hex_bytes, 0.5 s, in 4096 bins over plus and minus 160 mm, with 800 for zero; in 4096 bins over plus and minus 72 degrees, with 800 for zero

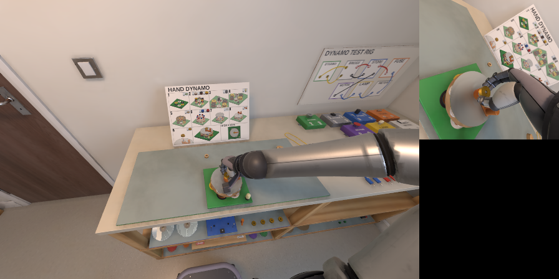R 65 458 285, 0 100 -1, -42 1 91, 20, tips 12 24 104, 20 56 106, 6 57 105, -9 36 47. Base. Camera 545, 0 69 72, 100 0 0

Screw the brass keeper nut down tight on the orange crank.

8037F77F08037FBD13EFB7EA797827811840818803832816800800800800800800
